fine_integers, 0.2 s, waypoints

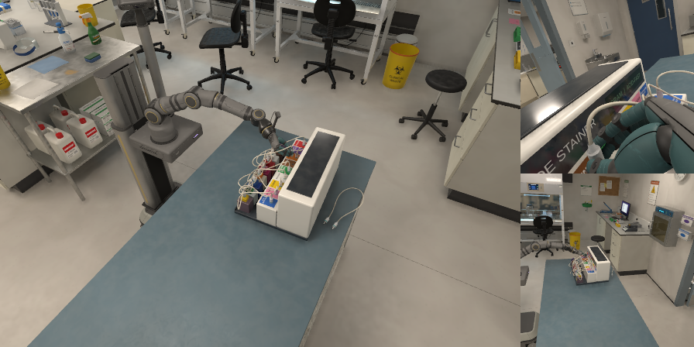R 788 40 1055, 86 23 -46, 26 -96 1, 8, tips 12 28 104, 20 49 105, 6 48 105. Base. Camera 1166 -906 1977, -34 60 -72, 88 48 -1
78833,3955,105522,-25580,-3527,-15586,773,1250,2784,10430,1966,4869,10548,618,4765,10502,0,0,0

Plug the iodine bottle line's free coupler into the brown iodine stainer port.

79718,3935,102862,-25565,-3711,-15627,0,1281,4310,9922,1831,4144,10293,472,4066,10205,-15,-4,-1
